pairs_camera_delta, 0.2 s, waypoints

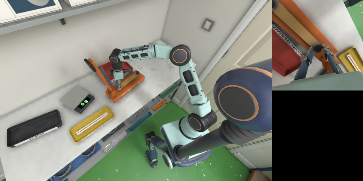R -134 -41 947, -7 56 82, 29 80 -52, 37. Base. Camera 873, 6 -56 -82

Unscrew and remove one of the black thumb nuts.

rotation rx=-1.7 ry=+15.2 rz=+22.2 | base forward=+0 left=+0 turn_left=+0.0
